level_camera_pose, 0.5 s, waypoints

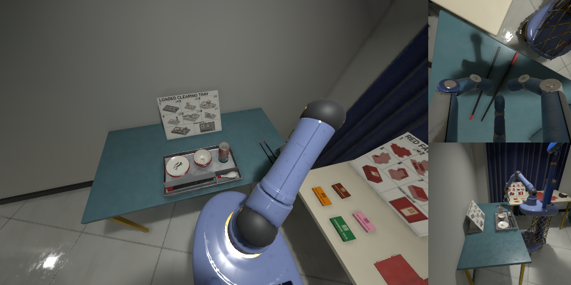R 412 747 458, 0 100 -2, -98 0 -18, 26, tips 0 -21 133, 18 11 133, -18 10 133. Base. Camera 1602, 0 78 63, 100 0 0
R603687364500600498402500482026t500500500i500500500m500500500 B500500500

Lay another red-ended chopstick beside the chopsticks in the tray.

R607690365501600499404500472026t500499500m499501500
